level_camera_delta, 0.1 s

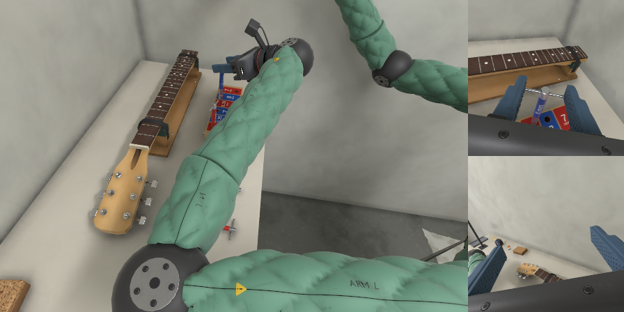R 30 67 723, -82 7 -56, -56 1 83, 110. L 0 359 653, -72 41 55, 61 0 80, 49. Camera 527, 6 74 67, 100 -8 0

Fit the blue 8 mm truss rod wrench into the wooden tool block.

R500500499500500500500 L501501510500500500490
